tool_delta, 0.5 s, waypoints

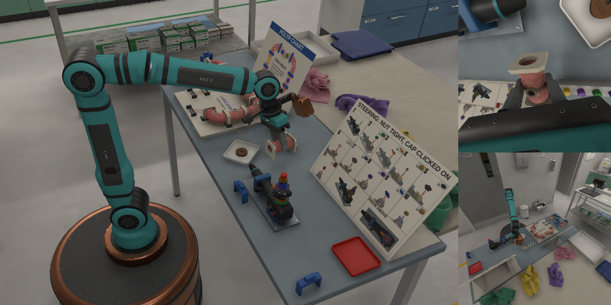R 173 903 1154, 27 95 -15, -44 26 86, 42. Base. Camera 1848, 0 63 78, 100 0 0

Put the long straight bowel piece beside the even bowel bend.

R484700419500501503490
